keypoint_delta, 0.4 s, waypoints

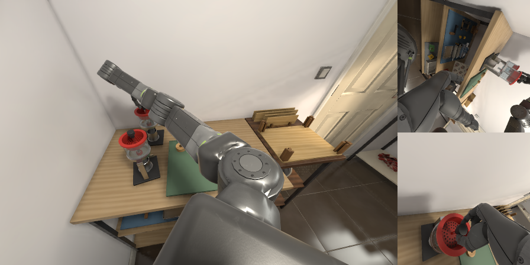R -305 358 652, 0 100 1, 56 0 83, 14, tips 15 26 124, 17 66 125, 6 45 63, -10 41 57, -22 42 51. L -258 531 -5, 45 -42 79, 8 -86 -50, 96, tips 15 12 123, 21 -106 124, 4 -106 125, -13 -107 122, -28 -104 102. Base. Head -63 41. Camera 1481, 0 65 76, 100 0 0

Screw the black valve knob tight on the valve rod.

R500499502518499487485500509t500495500i500505500m500499502r501500501l500499501 L500500501501500501501500501 B500500500
